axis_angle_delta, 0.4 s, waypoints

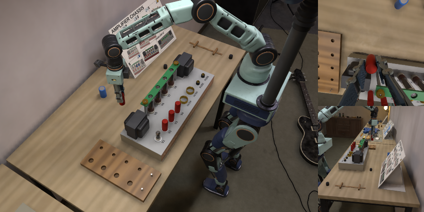R 484 418 1037, 0 -1 -100, 42 -91 0, 26. Base. Camera -102 1049 2040, 32 -52 -79, -85 -52 0

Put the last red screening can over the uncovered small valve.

position: -13.1 3.0 2.2; rotation: -0.04 0.03 1.00 7.4; gripper: 1.9
